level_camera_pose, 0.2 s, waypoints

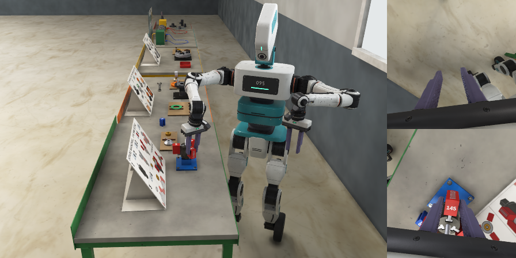R -6 879 1603, -9 98 15, -84 0 -54, 36. L 494 841 1552, 0 100 0, -76 0 65, 43. Base. Camera 989, 0 43 90, 100 0 0
R498720651491598515416500446036 L624710638500600500424500565043 B500500500

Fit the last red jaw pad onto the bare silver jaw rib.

R498720651491598515416500446046
